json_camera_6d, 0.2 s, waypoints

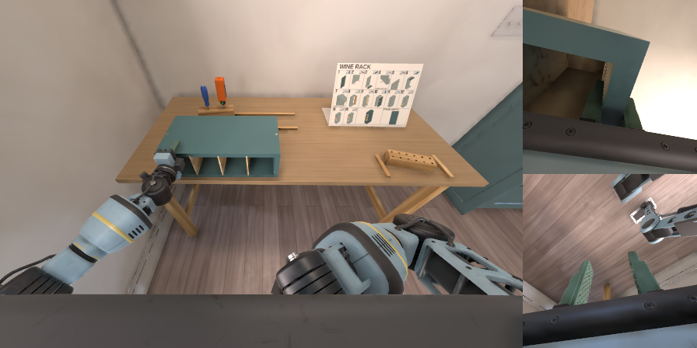R 62 279 376, -1 65 76, -43 69 -59, 50. L -321 -106 671, -1 -77 64, 0 -64 -77, 18. Base. Head 0 50. Camera 573, 0 -64 -77
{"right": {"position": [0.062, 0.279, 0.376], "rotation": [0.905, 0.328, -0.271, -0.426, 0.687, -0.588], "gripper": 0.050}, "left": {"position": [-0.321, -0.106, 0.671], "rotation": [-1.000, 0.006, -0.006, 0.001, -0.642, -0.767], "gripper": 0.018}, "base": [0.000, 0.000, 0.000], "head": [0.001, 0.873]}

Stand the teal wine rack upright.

{"right": {"position": [0.062, 0.279, 0.376], "rotation": [0.905, 0.329, -0.271, -0.426, 0.687, -0.588], "gripper": 0.050}, "left": {"position": [-0.317, -0.115, 0.660], "rotation": [-0.999, -0.017, -0.033, 0.036, -0.642, -0.766], "gripper": 0.000}, "base": [0.000, 0.000, 0.000], "head": [0.001, 0.873]}
